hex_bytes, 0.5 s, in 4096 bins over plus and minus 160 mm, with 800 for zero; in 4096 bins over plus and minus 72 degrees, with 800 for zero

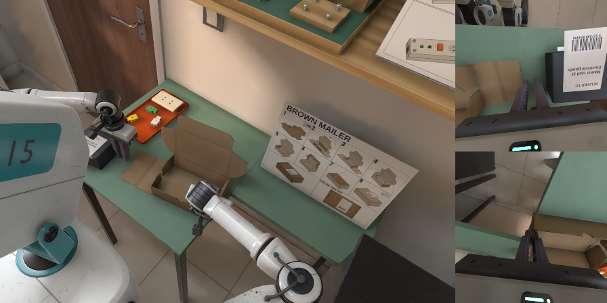R 46 914 487, 18 90 40, -91 0 42, 9. L -289 918 670, 0 100 0, -91 0 42, 16. Base. Camera 955, 7 79 61, 100 -9 0

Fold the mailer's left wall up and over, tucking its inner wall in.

800800800800800800FFF7FC80386A800800800DFF800800800
